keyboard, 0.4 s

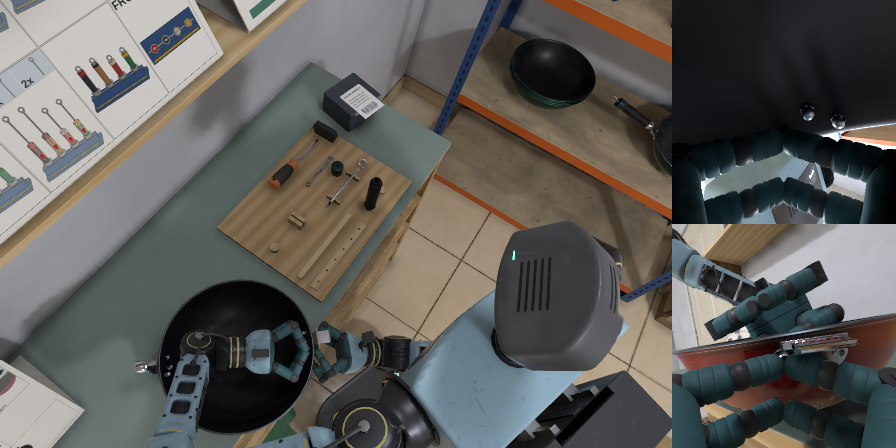R 26 1028 229, -95 -31 -9, -14 16 98, 0, tips 19 -7 109, 19 8 109, -19 6 111, -19 -7 112. L 35 991 226, 98 17 9, -4 -30 95, 0, tips 19 6 109, 19 -7 110, -19 -5 108, -19 5 108. Base. Camera 1090, 8 88 46, 100 -9 0

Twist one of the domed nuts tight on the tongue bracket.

L> a5 f12 s10 i43 e21 j7 thumb 0 -1 0 index 0 2 -2 middle 0 1 -1 ring 0 -1 -1
